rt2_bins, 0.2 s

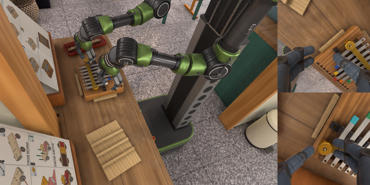R 537 -182 88, 0 0 -100, -58 82 0, 35, tips 0 -26 146, 12 25 146, -12 25 146. L 480 62 153, 0 0 -100, 67 -75 0, 35, tips 0 26 146, 12 -25 147, -12 -25 147. Base. Camera 618 556 808, -30 -51 -81, -92 36 12

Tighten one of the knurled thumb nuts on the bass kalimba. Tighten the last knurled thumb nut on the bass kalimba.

0 128 128 128 128 128 128 187 128 130 128 128 127 128 128 127 129 128 128 128 128 128 128 185 128 128 128 128 128 128 128 128 128 128 128 128
